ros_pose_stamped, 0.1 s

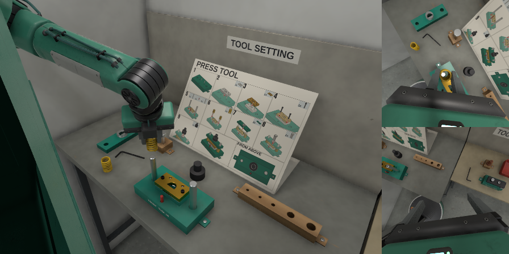R 453 -154 300, 29 31 -91, 73 -69 0, 110. L 355 384 174, 17 37 -91, 91 -42 0, 28. Base. Camera 150 -91 555, 47 68 -56, 82 -57 0
right_pose: {position: {x: 0.4526, y: -0.1538, z: 0.2995}, orientation: {x: -0.896, y: -0.387, z: -0.199, w: 0.085}}
right_gripper: {position: 0.1100}
left_pose: {position: {x: 0.3552, y: 0.3841, z: 0.1735}, orientation: {x: -0.824, y: -0.526, z: -0.175, w: 0.112}}
left_gripper: {position: 0.0280}
base: {forward: 0.0000, left: 0.0000, turn_left: 0.000}

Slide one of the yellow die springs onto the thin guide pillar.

right_pose: {position: {x: 0.4526, y: -0.1536, z: 0.2996}, orientation: {x: -0.896, y: -0.387, z: -0.199, w: 0.085}}
left_pose: {position: {x: 0.3521, y: 0.3799, z: 0.1606}, orientation: {x: -0.822, y: -0.530, z: -0.173, w: 0.114}}
left_gripper: {position: 0.0143}
